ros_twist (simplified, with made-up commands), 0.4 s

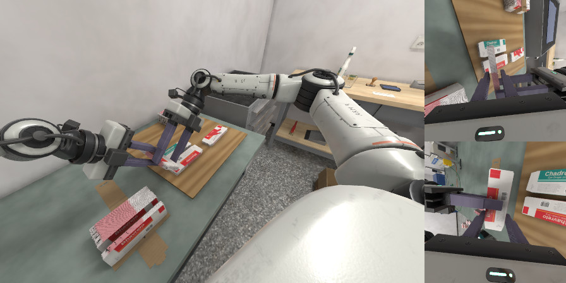R 463 -112 995, -18 68 -71, 18 -68 -71, 57. L 498 -97 989, 18 -68 -71, 18 -68 71, 32. Base. Camera 139 -50 1314, 62 -46 -64, -59 -81 0

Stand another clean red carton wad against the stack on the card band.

right_twist: {linear: {x: 0.000, y: 0.001, z: -0.001}, angular: {x: 0.00, y: 0.00, z: 0.00}}
right_gripper: {position: 0.068}
left_twist: {linear: {x: 0.000, y: 0.000, z: 0.000}, angular: {x: 0.00, y: 0.00, z: 0.00}}
left_gripper: {position: 0.011}
cmd_vel: {linear: {x: 0.000, y: 0.000}, angular: {z: 0.000}}
